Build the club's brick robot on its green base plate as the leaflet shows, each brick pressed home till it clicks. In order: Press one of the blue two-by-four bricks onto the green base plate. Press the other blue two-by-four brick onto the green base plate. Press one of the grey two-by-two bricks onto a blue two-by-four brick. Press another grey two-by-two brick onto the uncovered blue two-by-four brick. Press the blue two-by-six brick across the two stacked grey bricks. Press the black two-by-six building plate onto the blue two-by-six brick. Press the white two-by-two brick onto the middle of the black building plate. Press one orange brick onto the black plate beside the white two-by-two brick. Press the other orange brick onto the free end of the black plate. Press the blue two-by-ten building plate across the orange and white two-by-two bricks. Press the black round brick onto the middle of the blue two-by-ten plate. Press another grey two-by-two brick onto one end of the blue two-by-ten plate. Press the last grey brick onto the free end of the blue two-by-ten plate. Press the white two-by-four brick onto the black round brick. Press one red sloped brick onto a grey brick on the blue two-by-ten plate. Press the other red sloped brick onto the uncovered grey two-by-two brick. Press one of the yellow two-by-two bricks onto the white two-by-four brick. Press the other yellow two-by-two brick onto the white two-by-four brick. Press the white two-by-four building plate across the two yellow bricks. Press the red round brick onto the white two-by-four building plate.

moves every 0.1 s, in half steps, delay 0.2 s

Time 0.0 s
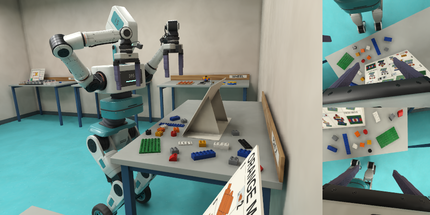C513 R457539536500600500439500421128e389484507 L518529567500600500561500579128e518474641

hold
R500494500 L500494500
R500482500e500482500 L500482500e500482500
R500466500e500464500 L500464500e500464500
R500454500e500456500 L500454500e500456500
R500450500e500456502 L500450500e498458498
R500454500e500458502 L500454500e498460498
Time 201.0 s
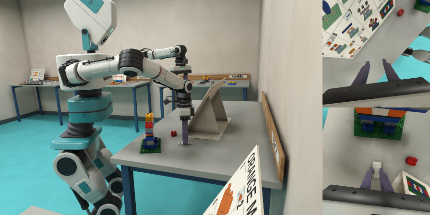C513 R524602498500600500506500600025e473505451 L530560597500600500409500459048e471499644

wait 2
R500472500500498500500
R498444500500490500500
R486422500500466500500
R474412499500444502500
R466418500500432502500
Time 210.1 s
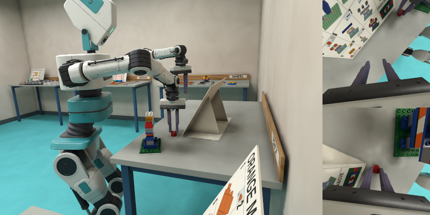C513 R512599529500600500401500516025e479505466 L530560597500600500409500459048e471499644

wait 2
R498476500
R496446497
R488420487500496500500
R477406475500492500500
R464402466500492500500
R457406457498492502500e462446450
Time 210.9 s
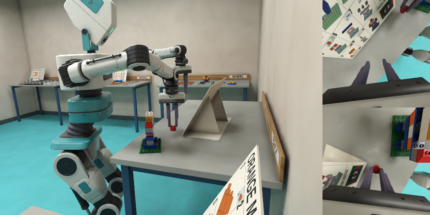C513 R510583526501600501401501513025e476497460 L530560597500600500409500459048e471499644

R452410451498490502500
R447412448498488502500
R443418444498488502500
R443424440498490502500
R440444433498494502500
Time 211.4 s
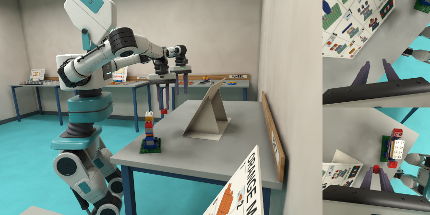C513 R498560514501600500400501504025e463485444 L530560597500600500409500459048e471499644

R441468430500496502500
R457502447e452510451
R474526467498498502500
R488532485
R498524496
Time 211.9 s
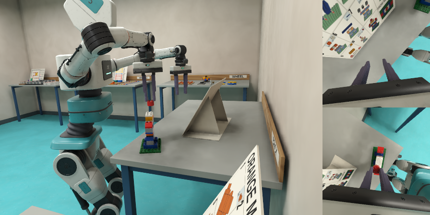C513 R484552498501600501400501499025e450486430 L530560597500600500409500459048e471499644

R500516500
R502510500
hold
hold
hold
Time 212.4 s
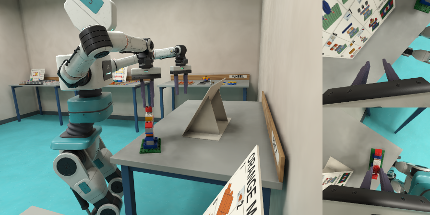C513 R483557497500600500400500499025e450488429 L530560597500600500409500459048e471499644

R500504500
R500510498500502500500
hold
R500504498
R498502500
R496502502
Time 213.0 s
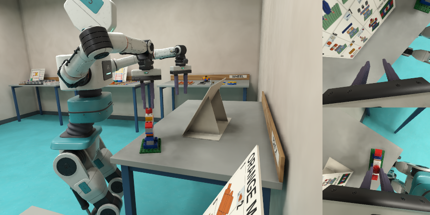C513 R483558497500600500400500500025e450488429 L530560597500600500409500459048e471499644

R500502502
R502504504
R502510502
R500518500
R500518498
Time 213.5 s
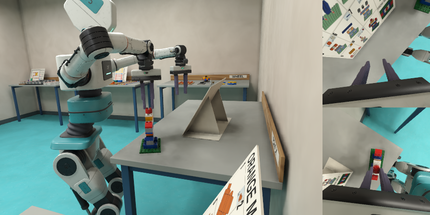C513 R483558497500600499400500500025e451488429 L530560597500600500409500459048e471499643

hold
hold
R500506498
R500500498500500502523
hold
R500498500
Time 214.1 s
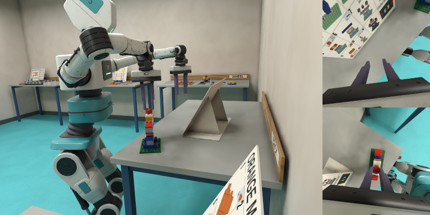C513 R483559497500600500400500500025e450489429 L530560597500600500409500459048e471499644

hold
hold
hold
hold
hold
R486482498
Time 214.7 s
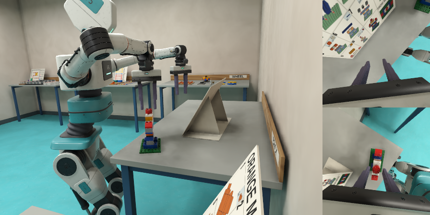C513 R483559497500600500400500500048e450489429 L530560597500600500409500459048e471499644

R467460496
R439446493
R416440490e451480478
R406442487e445480476
R408446487
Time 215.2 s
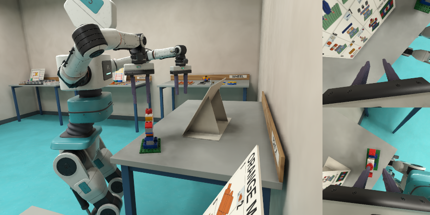C513 R471548495501600500400501500048e443485425 L530560597500600500409500459048e471499643

R426458489
R447470492
R471484497
hold
hold
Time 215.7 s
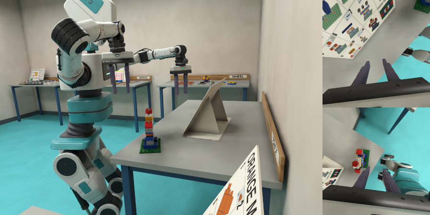C513 R453537493501600500400501500048e433484421 L530560597500600500409500459048e471499643

hold
hold
hold
hold
hold
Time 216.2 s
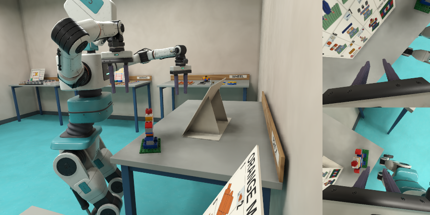C513 R453538493500600500400500500048e434483421 L530560597500600500409500459048e471499643

hold
hold
hold
hold
hold
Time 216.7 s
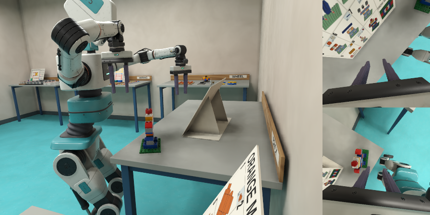C513 R453538493500600500400500500048e434483421 L530560597500600500409500459048e471499644

done
